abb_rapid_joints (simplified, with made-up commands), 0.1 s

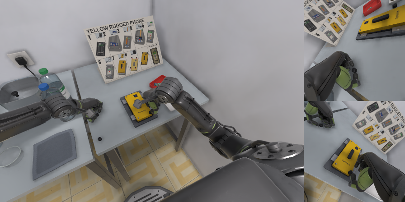R joints 24 27 -24 126 23 -102 31, 436 -171 53, -4 -1 -100, 99 10 -4, 12, tips 17 28 106, 18 66 108, 6 43 74, -10 41 66, -21 40 59. L joints 81 33 -103 90 63 -38 31, 544 68 -5, 0 -1 -100, -77 64 -1, 13, tips 17 -27 106, 17 -66 107, 7 -43 74, -10 -40 66, -21 -39 60. Torso joints 362. Base. Head -23 49. Camera 93 -31 537, 60 -26 -75, -39 -92 0
T_ROB_R: MoveAbsJ [23.8,27.3,-24.2,126.5,22.7,-101.7,31.1], v10, fine, tool0;
T_ROB_R: g_MoveTo 11.7;
T_ROB_R: Set_thumb [17.3,28.2,105.9];
T_ROB_R: Set_index [17.5,66.3,107.8];
T_ROB_R: Set_middle [6.5,43.4,74.1];
T_ROB_R: Set_ring [-10.1,40.5,65.7];
T_ROB_R: Set_little [-21.2,39.6,59.3];
T_ROB_L: MoveAbsJ [81.2,33.3,-103.3,90.4,63.0,-37.7,31.5], v10, fine, tool0;
T_ROB_L: g_MoveTo 12.9;
T_ROB_L: Set_thumb [17.0,-26.9,106.3];
T_ROB_L: Set_index [17.4,-66.2,107.4];
T_ROB_L: Set_middle [6.6,-43.3,73.7];
T_ROB_L: Set_ring [-9.8,-39.9,65.9];
T_ROB_L: Set_little [-21.1,-38.8,59.7];
Set_torso [361.6];
Set_base [0.0,0.0,0.0];
Set_head [-23.1,48.9];

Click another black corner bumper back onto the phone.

T_ROB_R: MoveAbsJ [23.9,27.6,-23.7,125.7,23.3,-101.0,30.6], v40, fine, tool0;
T_ROB_R: g_MoveTo 13.0;
T_ROB_R: Set_thumb [17.3,27.2,106.9];
T_ROB_R: Set_index [17.5,67.3,107.8];
T_ROB_R: Set_middle [6.5,43.5,74.2];
T_ROB_R: Set_little [-21.7,39.7,58.6];
T_ROB_L: MoveAbsJ [81.2,33.3,-103.4,90.5,63.1,-37.9,31.4], v40, fine, tool0;
T_ROB_L: g_MoveTo 7.7;
T_ROB_L: Set_thumb [17.0,-31.4,106.3];
T_ROB_L: Set_index [17.4,-62.2,108.4];
T_ROB_L: Set_middle [6.6,-43.2,73.3];
T_ROB_L: Set_ring [-9.8,-39.9,65.7];
T_ROB_L: Set_little [-21.3,-39.2,59.4];
Set_base [-0.1,0.0,0.0];
